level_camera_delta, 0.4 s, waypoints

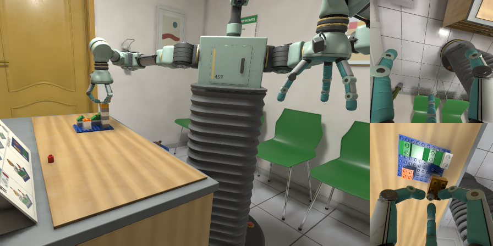R -367 166 990, 1 100 2, 95 -2 32, 27, tips 0 -21 132, 20 12 132, -18 10 132. L 326 49 526, 0 100 0, -97 0 22, 142, tips 0 82 147, 71 -41 147, -71 -41 147. Base. Camera 298, 1 23 97, 100 -6 0

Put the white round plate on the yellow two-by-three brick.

R496489418499498501502t500499501i500500501m499501500 L500500500500500500500 B500500500
